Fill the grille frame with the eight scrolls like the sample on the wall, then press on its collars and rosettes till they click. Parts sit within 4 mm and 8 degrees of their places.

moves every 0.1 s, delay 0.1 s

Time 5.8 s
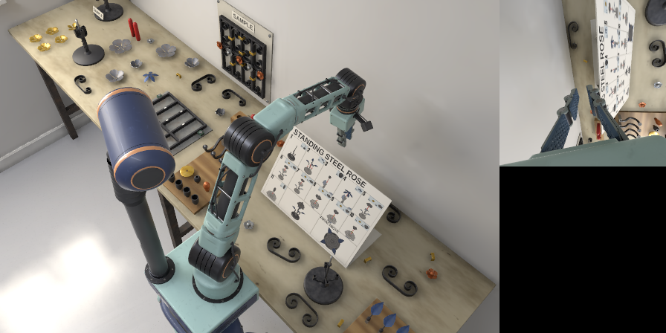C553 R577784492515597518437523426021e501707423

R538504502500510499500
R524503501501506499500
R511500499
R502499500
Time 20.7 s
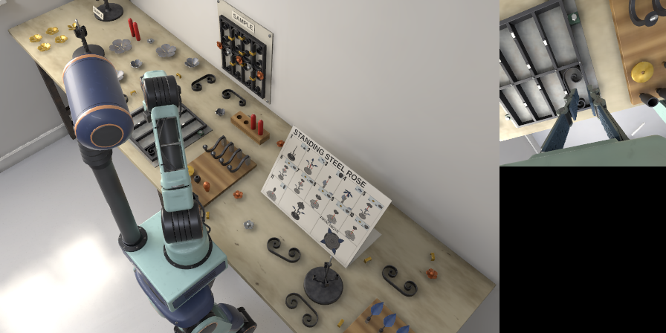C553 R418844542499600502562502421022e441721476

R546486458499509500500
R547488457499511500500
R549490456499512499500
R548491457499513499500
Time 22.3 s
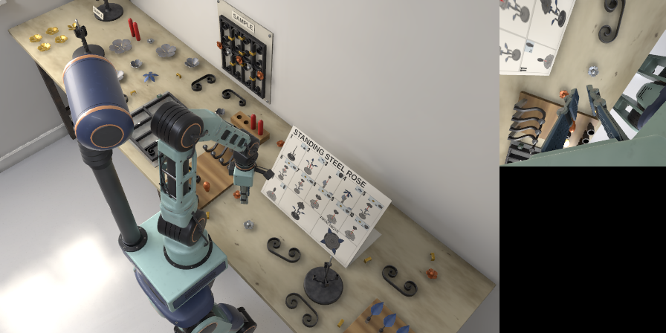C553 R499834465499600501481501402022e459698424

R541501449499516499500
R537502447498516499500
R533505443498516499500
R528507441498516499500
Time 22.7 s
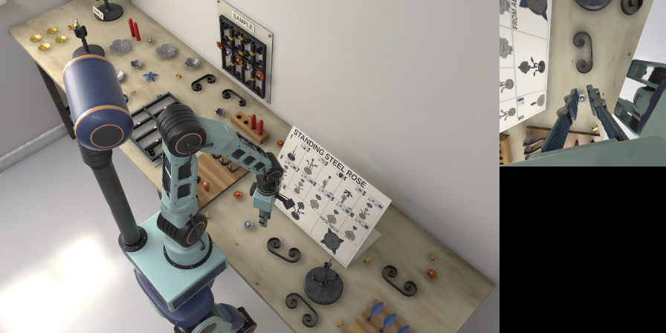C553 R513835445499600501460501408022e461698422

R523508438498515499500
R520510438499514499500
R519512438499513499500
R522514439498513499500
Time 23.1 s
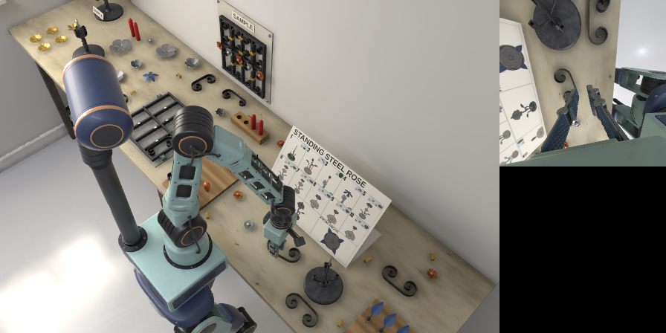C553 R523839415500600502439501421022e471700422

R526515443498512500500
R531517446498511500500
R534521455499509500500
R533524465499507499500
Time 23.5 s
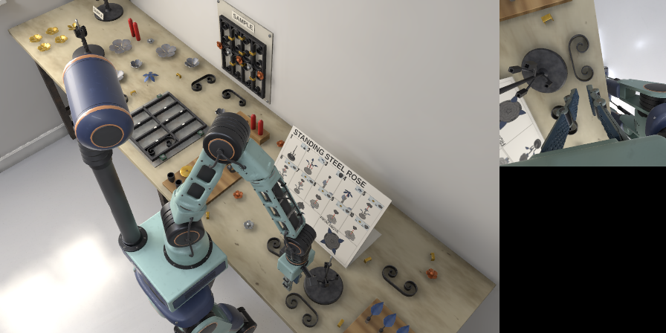C553 R533845394499600501427500431022e486704422

R524523479
R512520491499501499500
R504512499
R502504500
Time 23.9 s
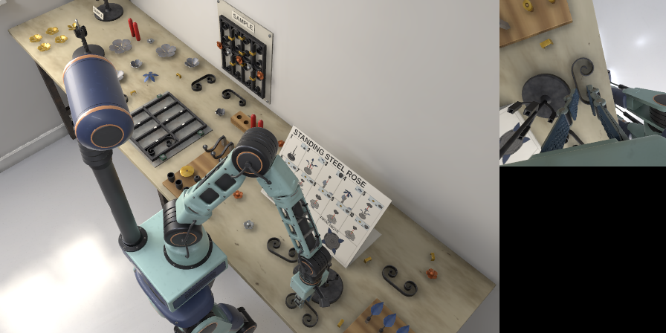C553 R541855387500600501424500435022e502713419

hold
hold
hold
R504502499
R508504499
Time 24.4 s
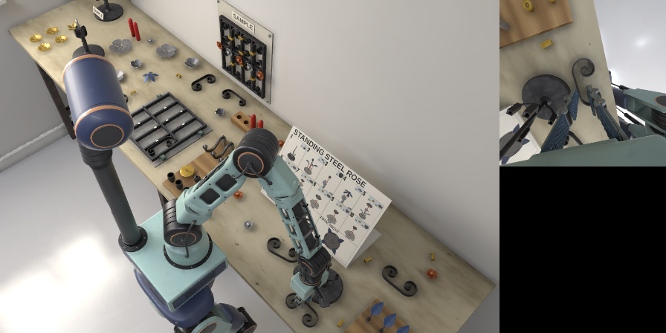C553 R542855387500600500424500435022e503713419

R507504499
R504504499
R501508499
R500512500
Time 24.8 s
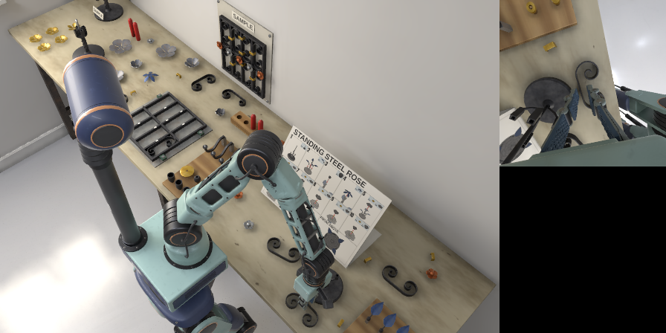C553 R544857386500600500424500435022e505715418

R500510500
R500505500
hold
hold
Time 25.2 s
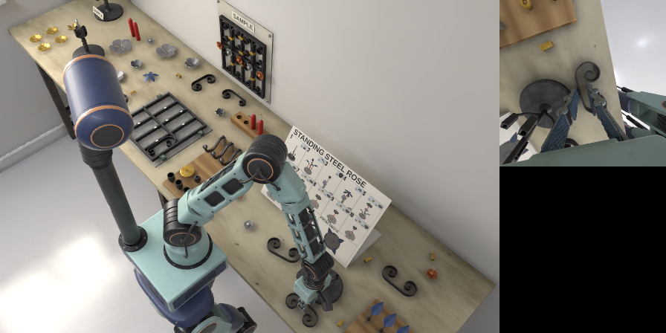C553 R544860386500600500424500435022e508717417

R500500500500500500478
hold
hold
hold
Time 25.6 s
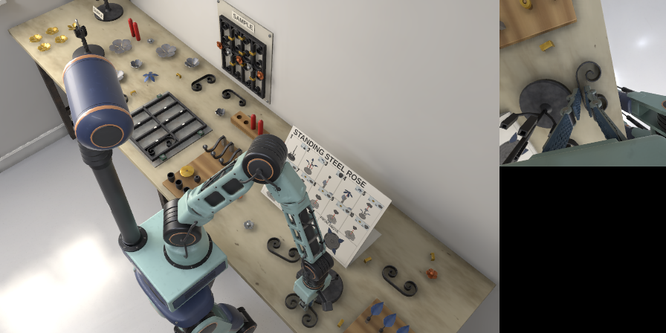C553 R544860386500600500424500435005e508717417

hold
hold
R499489502
R496478506500499500500
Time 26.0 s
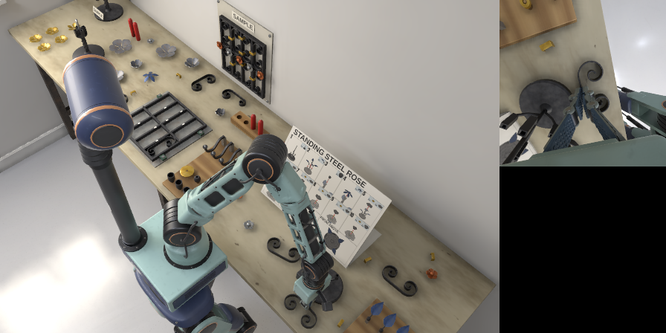C553 R544860386500600500424500435002e508717417

R486470519500497500500
R476468533500495500500
R470471544500492500500
R468476550500491501500
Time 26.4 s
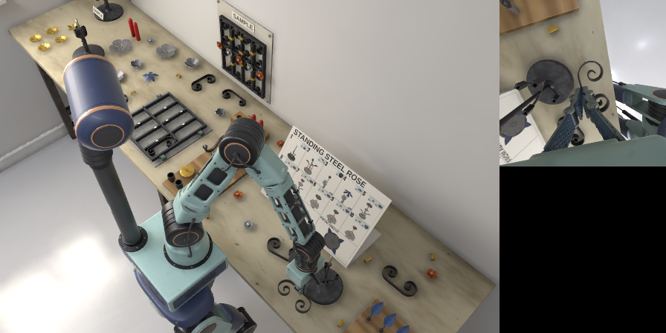C553 R535846399501600500429501429002e489706424

R471482553500490501500
R473484555500489501500
R474486556500488501500
R475487558501488501500
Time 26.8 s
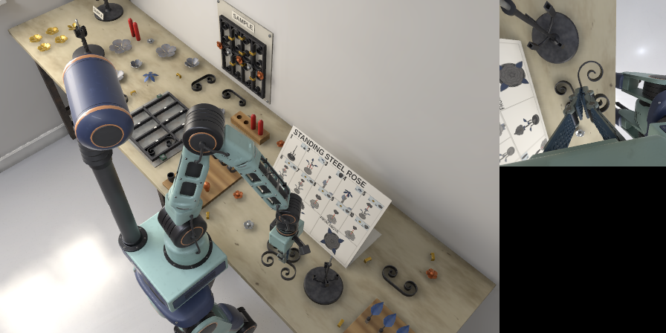C553 R523839423501600499442500419002e469699425

R476489558501487501500
R474490558501486501500
R473490558501486501500
R471491557501486501500
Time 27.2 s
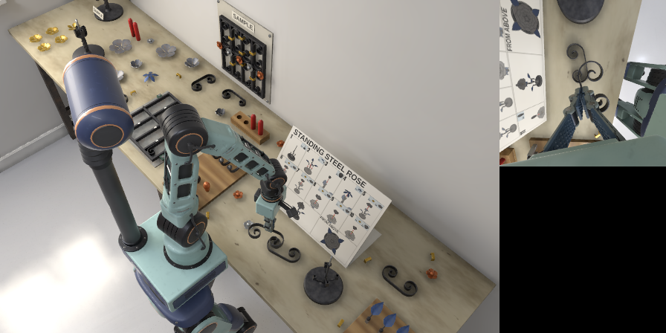C553 R512834448500600499459499409002e461698423

R470492556501485501500
R467493556501484501500
R466494554501484501500
R465494555501484501500
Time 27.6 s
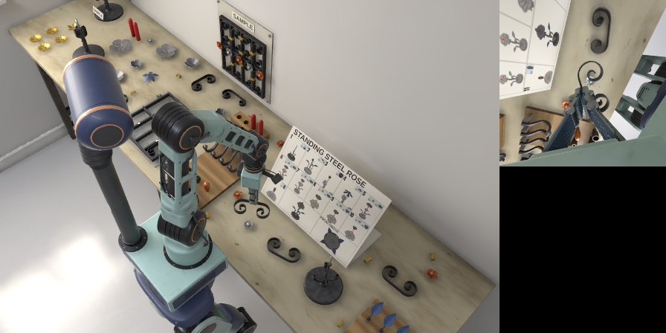C553 R498831472501600499481499402002e458698426

R465495555501485501500
R464495555501485501500
R464495554501484501500
R465495555501484501500
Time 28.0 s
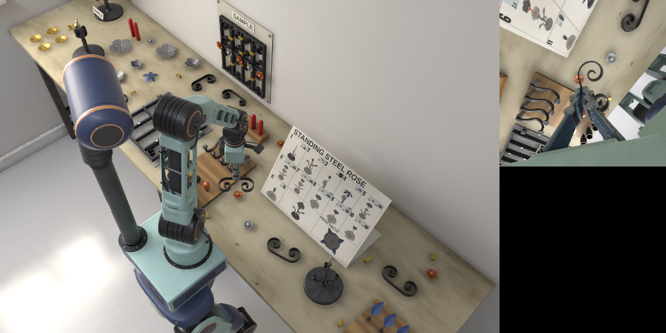C553 R483829495501600499504499400002e458700436

R465496555501484501500
R464497554501485501500
R464497554501485501500e493512534
R464497555501485501500
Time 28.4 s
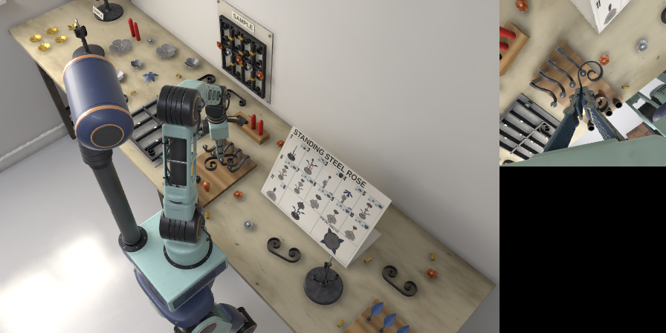C553 R469827515500600499524499403002e457703446

R464499555501485501500
R465501553501486500500
R465503553501487500500
R465506553501487500500
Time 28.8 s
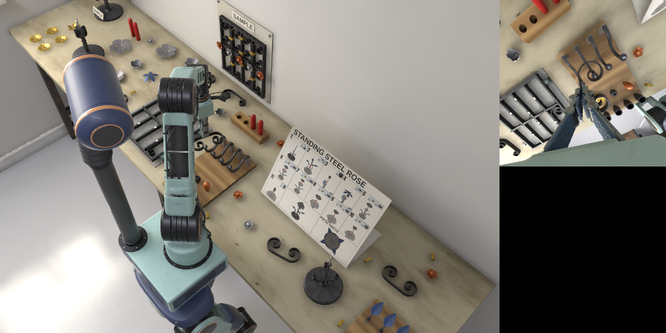C553 R452827542500600499547499412002e452713467

R467511552501488501500
R467517551501489501500
R469525549501490500500
R471532546501492500500
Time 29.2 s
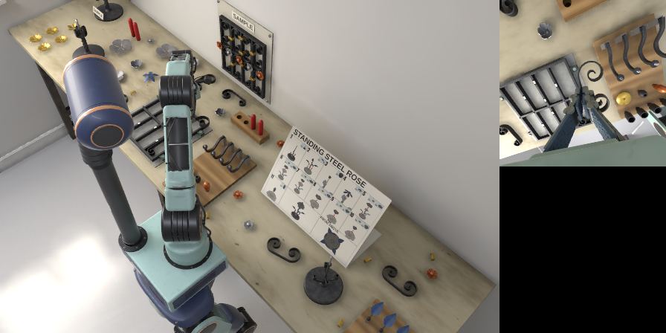C553 R439833561500600499560499420002e449724480

R477537538501494501500
R483539530501495501500
R491533517
R497525507
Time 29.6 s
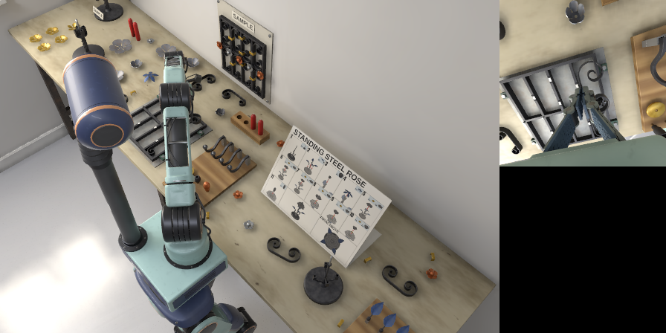C553 R430849576500600499567499426002e444745495

R501512502
hold
hold
hold
hold
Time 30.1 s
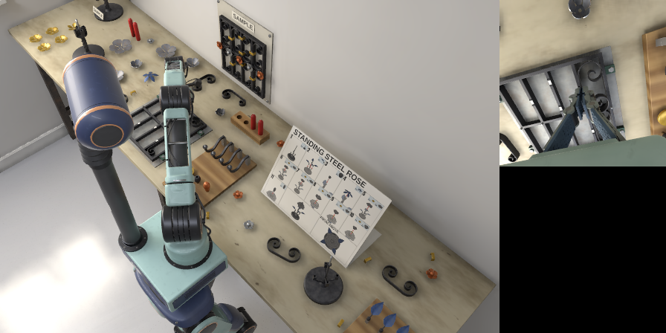C553 R429853577500600500567500426002e443750497

hold
R501501500
R501503500
R501504501
R500504500
R500504500
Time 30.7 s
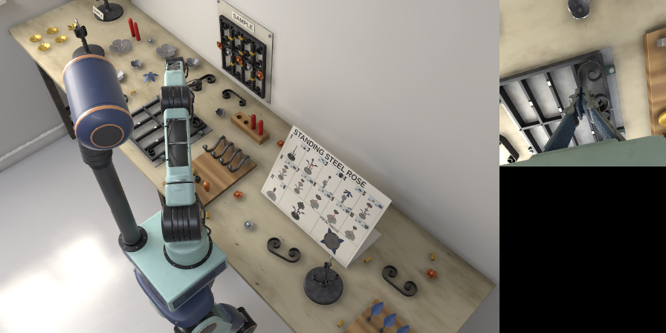C553 R430854577500600500567500426002e444750498

R500504500
R500504500
hold
hold
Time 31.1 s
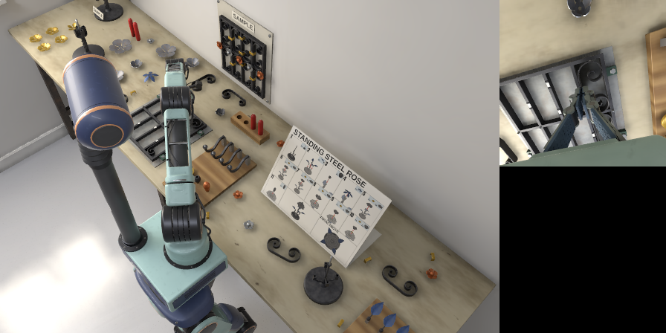C553 R430856577500600500567500425002e443751498

hold
R500500500
hold
hold
hold
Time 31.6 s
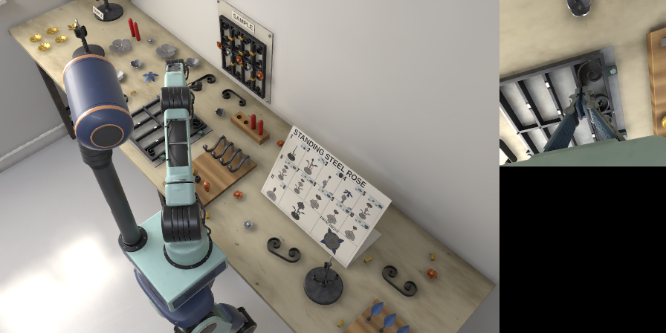C553 R430857577500600500567500425002e443751498

R500500500500499500510
R500500500500499500508
hold
hold
hold
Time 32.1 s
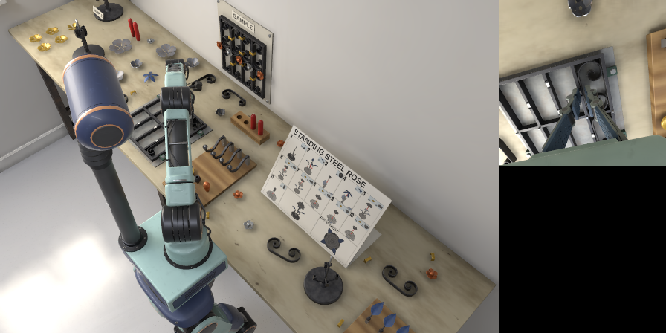C553 R430857577500600500567500426014e444751498

hold
R501490499500500500506
R504478496500501500508
R514467485500502500500
R525464473500503500500
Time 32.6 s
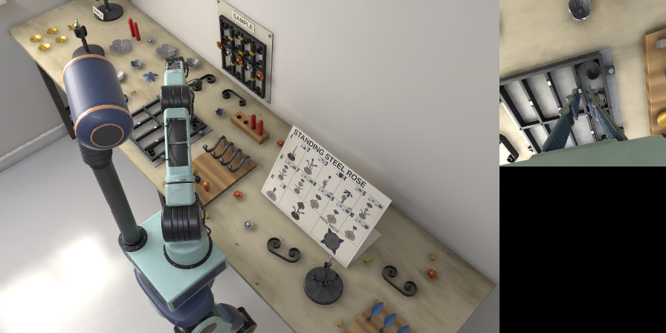C553 R431850576500600500567500425022e445744495

R532465465500505500500
R537469460499506500500
R538475458499507500500
R540479456499508500500
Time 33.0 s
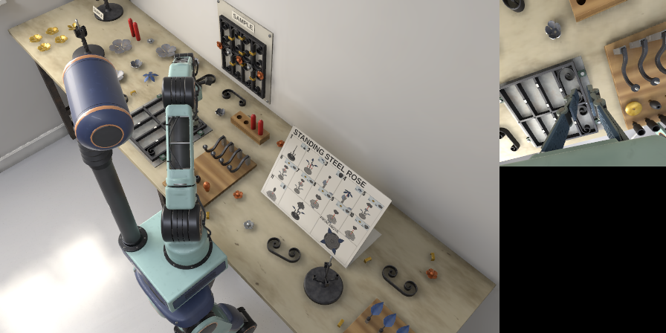C553 R443838563500600501562501421022e450728484

R541483455499508500500
R542486455499509500500
R543489454499510500500
R542492454499511500500
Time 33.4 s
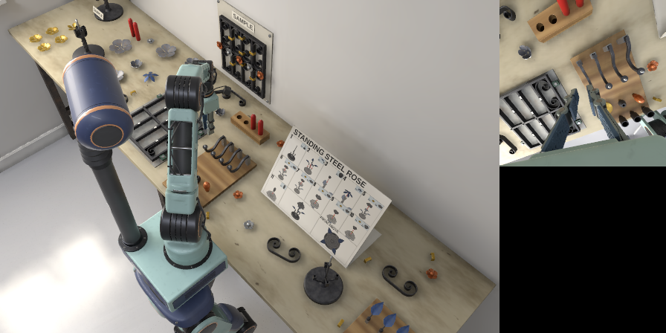C553 R461830543499600501552501414022e457714468

R542494455499511500500
R543495454498512499500
R542496454499512499500
R543498454499512500500
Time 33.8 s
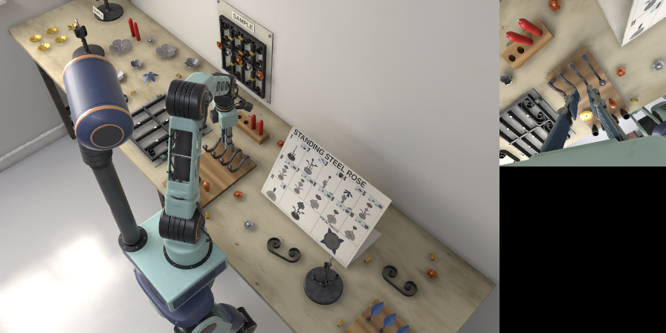C553 R482827521500600501534501406022e462705450

R543498454499512500500
R542499455499512500500
R543499454499513499500
R542499455499513499500
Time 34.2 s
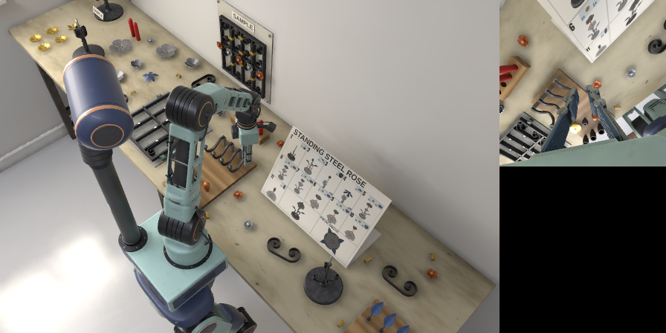C553 R498826503499600501519501402022e464702443

R542500455499513500500
R543500454499513500500
R544500454499513499500
R543500454499513499500
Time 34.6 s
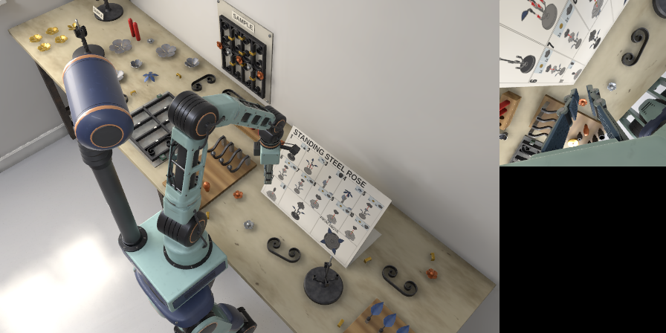C553 R519826480499600501496501400022e468701435

R542500455499513500500
R543500456499513500500
R543501456499513499500
R544501454499513499500
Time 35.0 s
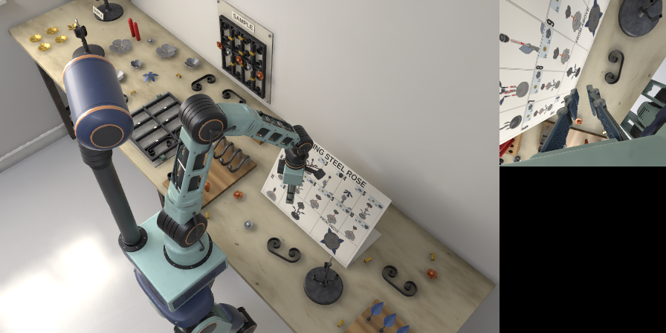C553 R535826463499600501479500402022e473702434

R544501455500512499500
R545502456500512499500
R544503456499512499500
R544504457499512499500
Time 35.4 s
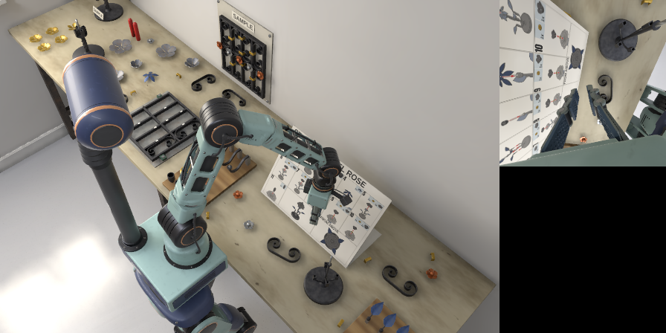C553 R554826443499600501461500408022e484705434

R546505458499512500500
R548507459500511500500
R549511462500510499500
R549513464500510499500
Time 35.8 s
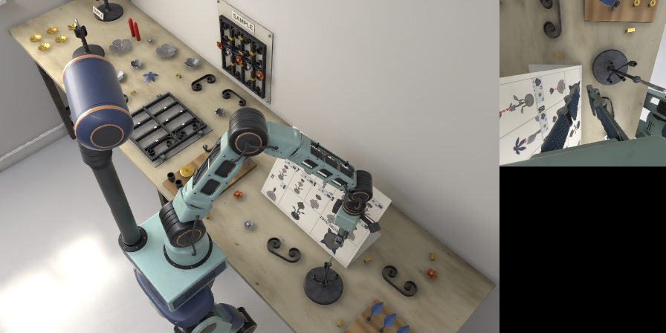C553 R576829423499600500444500417022e505717432

R551517468499510499500
R552521472499508499500
R552526477500507498500
R551530481500507498500
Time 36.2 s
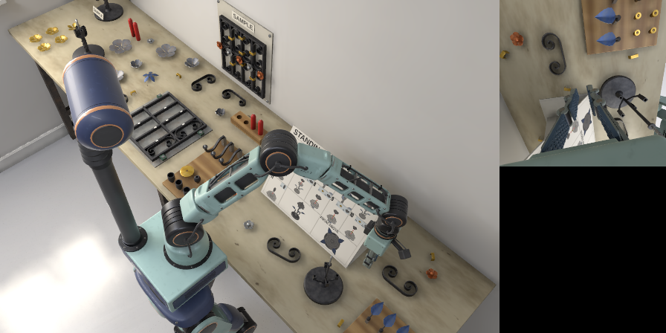C553 R599837409499600500434499425022e524735427

R544534486500505499500
R535535491500504499500
R522530495
R510522500
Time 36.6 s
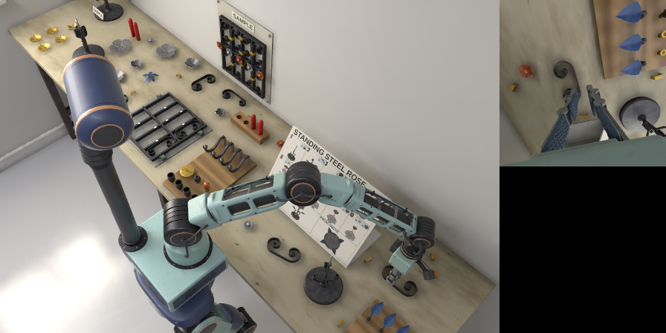C553 R614849403498600500429499430022e534752422

R503512502
hold
hold
hold
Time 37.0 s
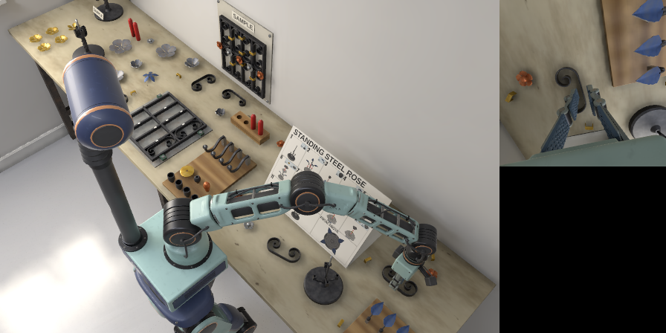C553 R617856403499600500428500430022e536757421

hold
R501504501
R501508502
R501510501
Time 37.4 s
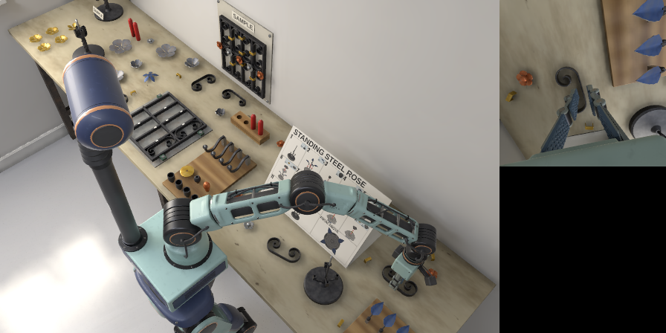C553 R617856403500600500428500430022e536757421

R500507500500500499500
R500505500
R500503501
R500502500
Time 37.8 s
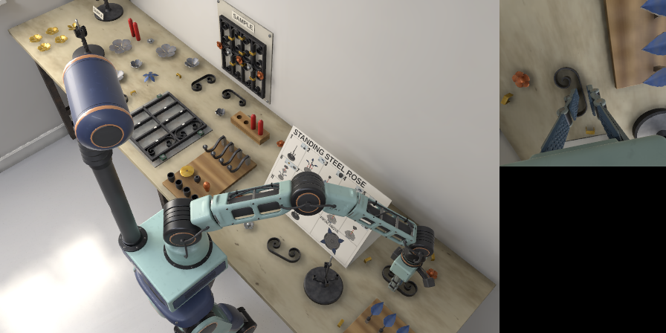C553 R617860403500600500428500430022e537759421

hold
R500500499500500500478
R500500500
hold
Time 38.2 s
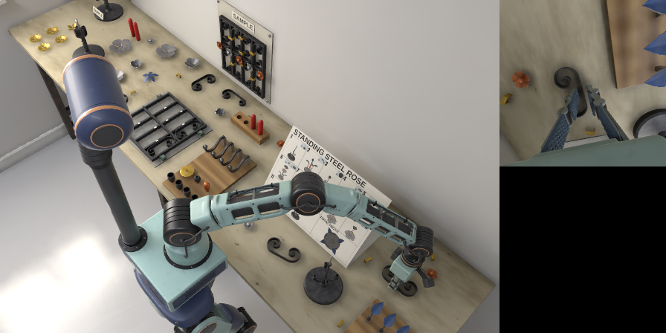C553 R617860403501600500428500430020e537759421

hold
hold
hold
hold
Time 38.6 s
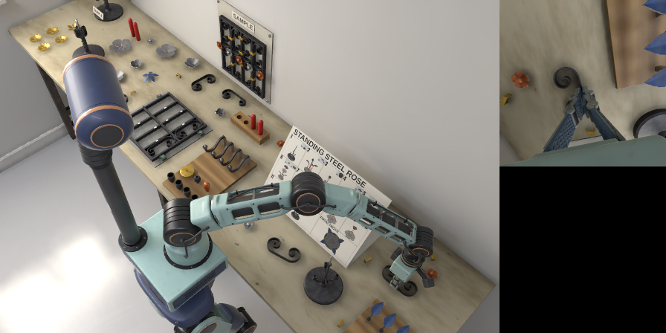C553 R617860403500600500428500430002e537759421

hold
R499488499
R496476499
R487462497500499500500
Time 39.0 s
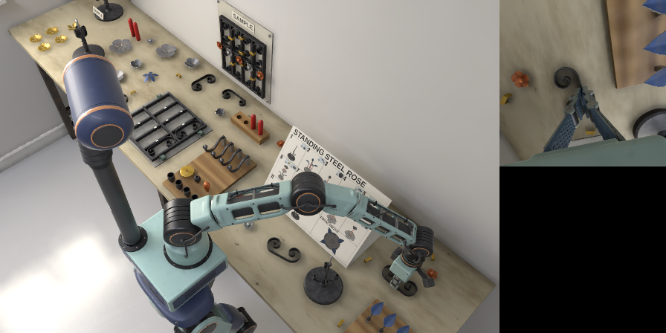C553 R617857403501600500428500430002e536755421

R476455495500497500500
R464452495500495500500e471448508
R456456497500494501500e465448509
R450462503500493501500e461450509
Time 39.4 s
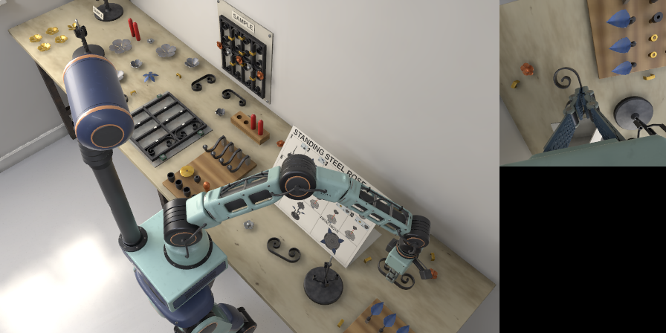C553 R607841401502600500431501427002e527739423

R448467510500492501500e457453508
R446473521500491502500
R448479529500490502500
R450485536500489501500
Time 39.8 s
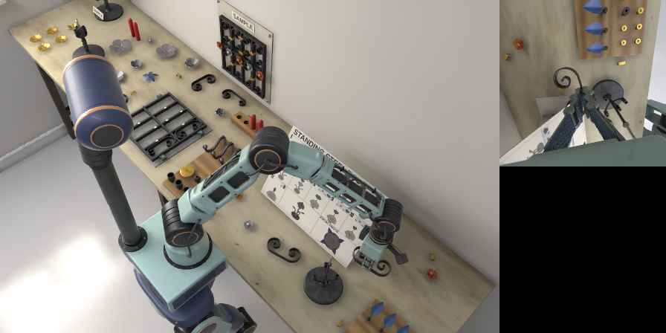C553 R583825407501600500441501419002e503715428

R451489541500488501500
R454493544500488502500
R456495546500489502500
R456496547500488501500
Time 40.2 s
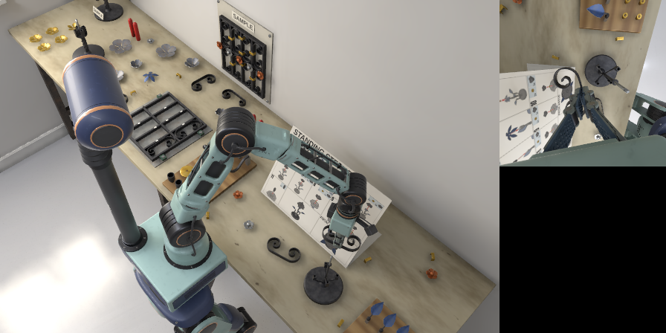C553 R565821422501600500454500411002e489707430

R456497547500488501500
R457498546501488501500
R458499546501488501500
R458500546501488501500
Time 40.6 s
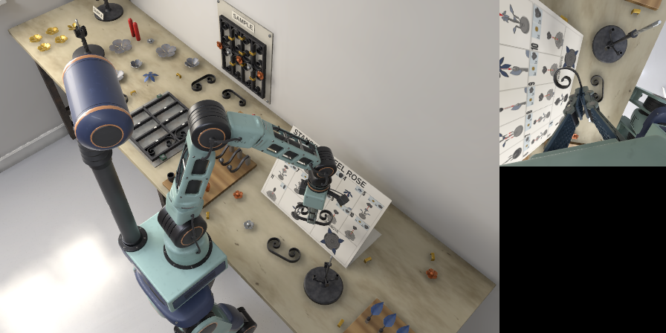C553 R544820445501600500473500404002e471700429

R457500547500487501500
R457501548500487500500
R457501547501487500500
R458501547501488501500
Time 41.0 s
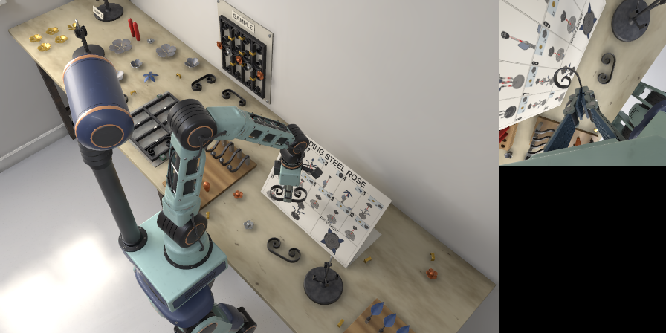C553 R527821463501600499489499401002e465699428

R458501547501488501500
R459501548501487501500
R459502547501488501500
R459502548500488501500
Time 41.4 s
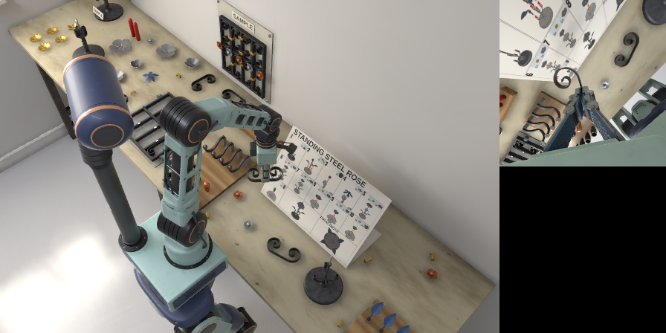C553 R507821486501600500511500401002e462699433

R459502549501488501500
R459503548501488501500
R458504548501488500500
R459505548501488500500
